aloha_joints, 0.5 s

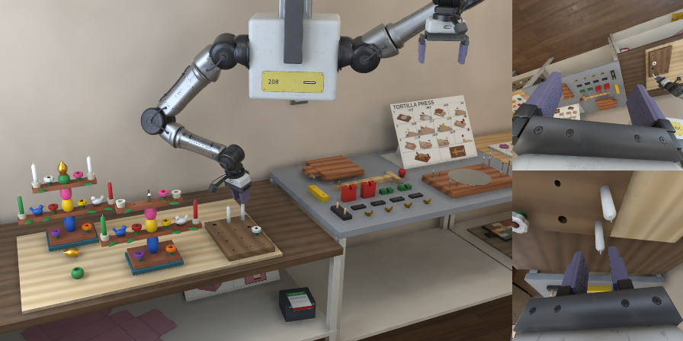R joints -8 49 -62 127 27 -75 -73, 103 -177 131, -19 17 -97, -65 -76 0, 31. L joints -9 124 23 106 126 -91 26, 405 415 719, 0 0 -100, 0 -100 0, 94. Torso joints 615. Base. Camera 1999 90 1037, -92 -10 -39, -11 99 0
[-0.155, 2.172, 0.406, 1.853, 2.198, -1.587, 0.461, 1.00, -0.146, 0.849, -1.074, 2.225, 0.480, -1.312, -1.282, 0.33, 0.615, 0.000, 0.000, 0.000]

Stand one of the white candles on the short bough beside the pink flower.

[-0.155, 2.172, 0.406, 1.854, 2.198, -1.587, 0.462, 1.00, -0.162, 0.840, -1.087, 2.217, 0.461, -1.298, -1.281, 0.34, 0.615, 0.000, 0.000, 0.000]
